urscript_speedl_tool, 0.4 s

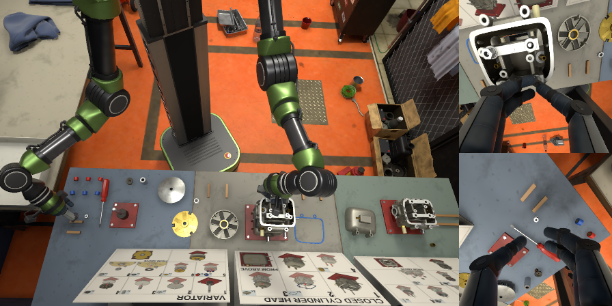R -520 950 190, 0 100 0, -74 0 67, 25, tips 0 -22 145, 12 20 147, -12 20 147. L 172 831 217, 0 100 1, -96 -1 29, 1, tips 0 9 144, 12 -9 146, -12 -7 145. Base. Camera 1080, 4 91 41, 100 -4 0

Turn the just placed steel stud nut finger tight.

speedl(in_tool([0.000, 0.000, 0.000, 0.00, 0.00, 0.00]), a=5) # right
rq_move(202) # right
set_thumb([0.000, 0.000, 0.000]) # right
set_index([0.000, 0.000, 0.000]) # right
set_middle([0.000, 0.000, 0.000]) # right
speedl(in_tool([0.001, 0.001, 0.000, 0.00, 0.00, 0.00]), a=5) # left
rq_move(211) # left
set_thumb([0.000, 0.014, 0.001]) # left
set_index([0.000, -0.008, 0.001]) # left
set_middle([0.000, -0.007, 0.001]) # left
set_base([0.000, 0.000, 0.000])
